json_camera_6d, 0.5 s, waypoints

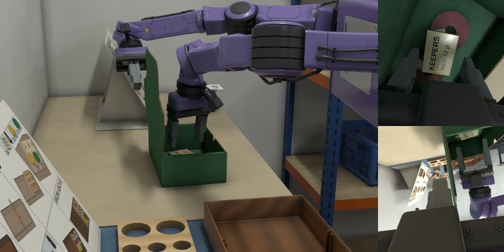R -141 -115 1403, 19 75 -63, 98 -9 19, 0. L -9 31 1285, -10 88 46, 87 -15 47, 66. Base. Camera 484, 0 -96 -30
{"right": {"position": [-0.141, -0.115, 1.403], "rotation": [-0.088, 0.651, 0.753, 0.978, -0.088, 0.191], "gripper": 0.000}, "left": {"position": [-0.009, 0.031, 1.285], "rotation": [-0.486, -0.451, 0.749, 0.868, -0.151, 0.473], "gripper": 0.066}, "base": [0.000, 0.000, 0.000]}

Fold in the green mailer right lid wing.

{"right": {"position": [-0.141, -0.115, 1.403], "rotation": [-0.089, 0.651, 0.754, 0.978, -0.088, 0.191], "gripper": 0.001}, "left": {"position": [0.007, -0.018, 1.234], "rotation": [-0.958, -0.152, 0.245, 0.282, -0.318, 0.905], "gripper": 0.066}, "base": [0.000, 0.000, 0.000]}
